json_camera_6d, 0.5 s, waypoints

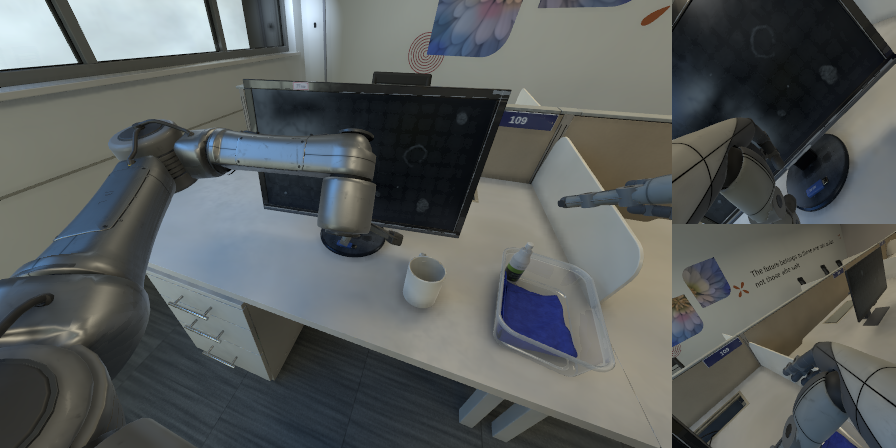R 389 -44 362, -18 -12 98, 98 -10 17, 104, tips 9 -10 133, 25 112 135, 7 113 135, -11 113 131. L 33 10 583, -12 55 83, -27 78 -56, 20, tips 15 -25 122, 17 -76 123, 7 -47 81, -10 -44 71. Camera 508, 0 -79 -61
{"right": {"position": [0.389, -0.044, 0.362], "rotation": [-0.073, -0.989, -0.131, 0.980, -0.095, 0.174], "gripper": 0.104, "thumb": [0.009, -0.010, 0.133], "index": [0.025, 0.112, 0.135], "middle": [0.007, 0.113, 0.135], "ring": [-0.011, 0.113, 0.131]}, "left": {"position": [0.033, 0.010, 0.583], "rotation": [0.956, 0.291, -0.050, -0.268, 0.783, -0.562], "gripper": 0.020, "thumb": [0.015, -0.025, 0.122], "index": [0.017, -0.076, 0.123], "middle": [0.007, -0.047, 0.081], "ring": [-0.010, -0.044, 0.071]}}

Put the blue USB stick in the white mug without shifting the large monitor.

{"right": {"position": [0.389, -0.043, 0.362], "rotation": [-0.074, -0.988, -0.133, 0.980, -0.097, 0.175], "gripper": 0.104, "thumb": [0.009, -0.010, 0.133], "index": [0.025, 0.112, 0.135], "middle": [0.007, 0.113, 0.135], "ring": [-0.011, 0.113, 0.131]}, "left": {"position": [0.040, 0.063, 0.641], "rotation": [0.636, 0.765, 0.101, -0.633, 0.592, -0.499], "gripper": 0.021, "thumb": [0.015, -0.024, 0.122], "index": [0.017, -0.077, 0.123], "middle": [0.007, -0.047, 0.080], "ring": [-0.010, -0.044, 0.072]}}
